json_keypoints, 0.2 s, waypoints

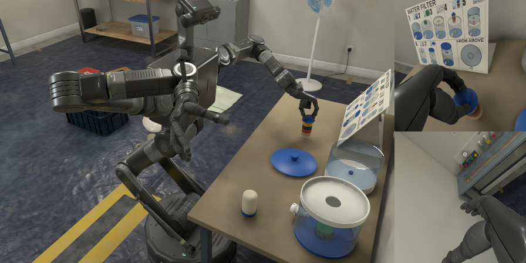R 373 -465 532, 95 -28 -15, -31 -92 -22, 96, tips 15 -12 123, 21 106 124, 4 106 125, -13 107 122, -28 104 102. L 440 393 136, 23 -16 -96, -70 -71 -5, 23, tips 15 -28 124, 25 -66 125, 8 -67 124, -10 -40 59, -21 -40 54. Base. Camera 666 -968 940, -44 70 -56, 86 51 -3
{"right": {"points": [259.9, -430.6, 550.2, 391.6, -411.0, 544.4, 355.3, -518.2, 518.9], "thumb": [14.9, -12.0, 123.1], "index": [21.1, 105.7, 124.2], "middle": [3.9, 106.3, 125.3], "ring": [-12.5, 106.7, 121.6], "little": [-28.1, 104.4, 102.2]}, "left": {"points": [412.2, 412.5, 251.3, 425.0, 378.1, 135.0, 455.5, 408.7, 137.4], "thumb": [15.0, -28.1, 123.9], "index": [24.5, -65.6, 125.1], "middle": [8.0, -67.2, 124.5], "ring": [-9.6, -40.4, 59.1], "little": [-21.1, -39.9, 53.8]}, "base": [0.0, 0.0, 0.000]}

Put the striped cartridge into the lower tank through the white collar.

{"right": {"points": [259.5, -430.8, 550.2, 391.2, -411.2, 544.3, 354.9, -518.4, 518.9]}, "left": {"points": [411.7, 412.8, 278.9, 429.6, 383.6, 163.0, 449.7, 403.7, 164.5], "thumb": [20.0, -63.1, 108.9], "index": [21.5, -47.6, 119.1], "middle": [5.0, -49.2, 117.5], "ring": [-9.7, -41.2, 57.8], "little": [-21.1, -40.9, 51.8]}, "base": [-0.2, 0.1, 0.000]}
